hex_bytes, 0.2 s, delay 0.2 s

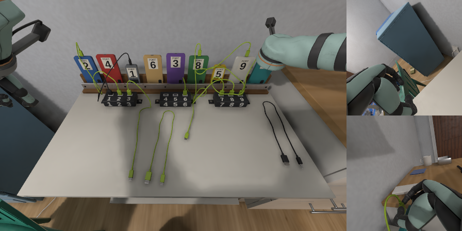R 371 244 524, 4 46 89, 100 -7 -1, 3, tips 15 27 90, 16 48 92, 6 38 52. L -325 222 206, 1 100 0, 100 -1 0, 15, tips 14 -20 90, 14 -59 92, 5 -37 62. Base. Head 0 33. Camera 436, 0 77 64, 100 0 0

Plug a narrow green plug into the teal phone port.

7EC8007F3800800800FEE800800800800800800800800800800800800800800800D11800800800800800800800800800800800800800800
